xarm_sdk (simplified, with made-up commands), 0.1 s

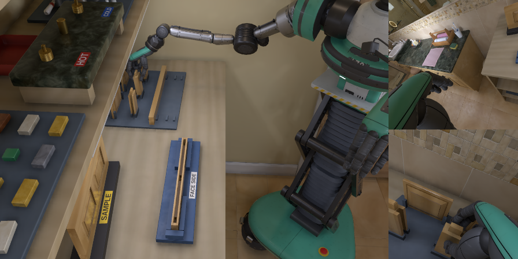R 377 -743 962, 26 20 -94, 64 -77 1, 15, tips 16 35 124, 23 65 124, 3 64 125, -10 40 66, -22 39 60. L 480 183 1290, 0 0 -100, -100 0 0, 96, tips 15 12 123, 21 -106 124, 4 -106 125, -13 -107 122, -28 -104 102. Base. Camera 1088 294 1836, -51 -51 -69, -70 71 0
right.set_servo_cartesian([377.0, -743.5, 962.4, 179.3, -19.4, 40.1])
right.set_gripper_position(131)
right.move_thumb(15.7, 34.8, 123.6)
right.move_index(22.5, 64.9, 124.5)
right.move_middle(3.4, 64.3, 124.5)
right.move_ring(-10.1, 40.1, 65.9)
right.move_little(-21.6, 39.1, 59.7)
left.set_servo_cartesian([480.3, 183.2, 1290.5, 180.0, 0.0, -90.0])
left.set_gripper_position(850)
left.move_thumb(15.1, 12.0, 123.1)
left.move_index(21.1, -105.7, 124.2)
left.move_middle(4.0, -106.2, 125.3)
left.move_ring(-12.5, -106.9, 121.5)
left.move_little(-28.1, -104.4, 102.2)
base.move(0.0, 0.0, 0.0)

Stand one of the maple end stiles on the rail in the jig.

right.set_servo_cartesian([377.1, -742.2, 977.0, 179.2, -19.3, 40.1])
right.set_gripper_position(0)
right.move_thumb(17.2, 52.9, 116.9)
right.move_index(21.8, 56.1, 121.7)
right.move_middle(3.9, 56.0, 120.8)
right.move_ring(-10.1, 40.2, 66.1)
right.move_little(-21.4, 39.1, 59.8)
left.set_servo_cartesian([480.3, 183.4, 1290.4, 180.0, 0.0, -90.0])
base.move(0.0, 0.1, 0.0)
